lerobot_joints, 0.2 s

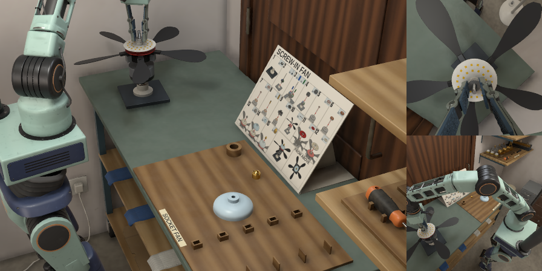R joints -49 45 -13 68 10 68 166, 487 412 243, 0 0 -100, -77 64 0, 25. Torso joints 433. Base. Camera -299 -1432 1122, 41 73 -54, 87 -49 -1
{"j1.pos": -49.3, "j2.pos": 44.8, "j3.pos": -12.8, "j4.pos": 67.6, "j5.pos": 9.5, "j6.pos": 68.3, "j7.pos": 166.1, "grip.pos": 18, "t1.pos": 433.3, "forward.pos": 0.0, "left.pos": 0.0, "turn_left.pos": 0.0}

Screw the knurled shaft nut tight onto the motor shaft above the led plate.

{"j1.pos": -49.3, "j2.pos": 44.7, "j3.pos": -12.7, "j4.pos": 67.8, "j5.pos": 9.5, "j6.pos": 68.2, "j7.pos": 166.1, "grip.pos": 34, "t1.pos": 433.2, "forward.pos": -0.2, "left.pos": 0.2, "turn_left.pos": 0.0}
